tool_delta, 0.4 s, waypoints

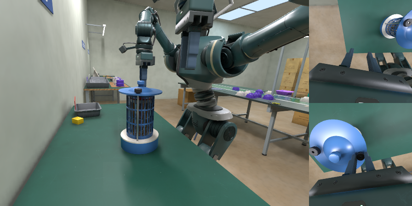R -47 69 633, -1 100 0, -30 0 96, 23. L 79 -13 367, 0 100 0, -10 0 99, 40. Base. Camera 320, 1 24 97, 100 -4 0

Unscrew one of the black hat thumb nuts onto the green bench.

R500500500500500459477 L500500500500500500500 B500500500
